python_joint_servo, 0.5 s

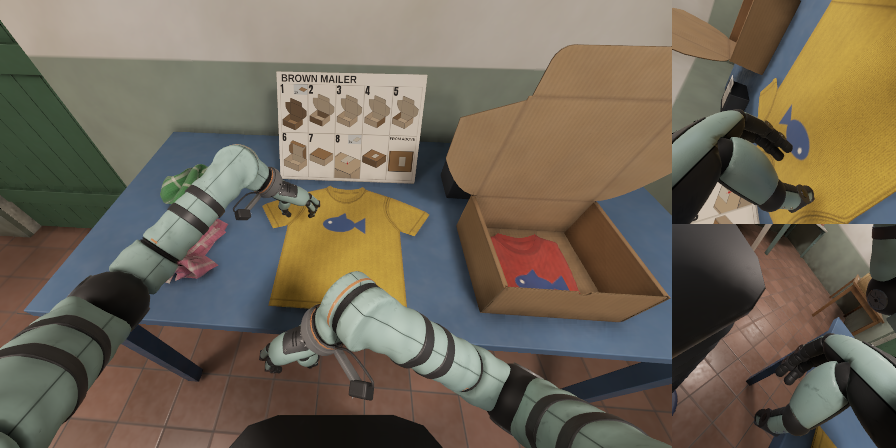R joints 32 12 -50 125 79 -110 23, 251 68 80, 1 0 -100, -6 100 0, 39, tips 13 13 104, 18 65 106, 3 65 105. L joints 54 26 -28 73 91 -84 -36, 587 87 83, 27 2 -96, -6 100 0, 40, tips 13 -13 105, 18 -65 106, 3 -66 105. Torso joints 254. Base. Head 0 43. Camera 128 -2 578, 65 0 -76, 0 -100 0
right.servo_j([0.561, 0.203, -0.876, 2.179, 1.371, -1.917, 0.393])
right.gripper.move(0.039)
right.move_thumb(0.013, 0.013, 0.104)
right.move_index(0.018, 0.065, 0.106)
right.move_middle(0.003, 0.065, 0.105)
left.servo_j([0.936, 0.458, -0.492, 1.274, 1.593, -1.470, -0.636])
left.gripper.move(0.040)
left.move_thumb(0.013, -0.013, 0.105)
left.move_index(0.018, -0.065, 0.106)
left.move_middle(0.003, -0.066, 0.105)
torso.move(0.254)
base.move(0.000, 0.000, 0.000)
head.move(-0.001, 0.751)

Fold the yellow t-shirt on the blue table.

right.servo_j([0.557, 0.206, -0.880, 2.193, 1.367, -1.921, 0.401])
right.gripper.move(0.040)
right.move_thumb(0.013, 0.013, 0.105)
right.move_middle(0.003, 0.066, 0.105)
left.servo_j([0.931, 0.463, -0.494, 1.298, 1.589, -1.473, -0.619])
left.move_middle(0.004, -0.066, 0.105)
base.move(0.092, 0.031, -0.118)
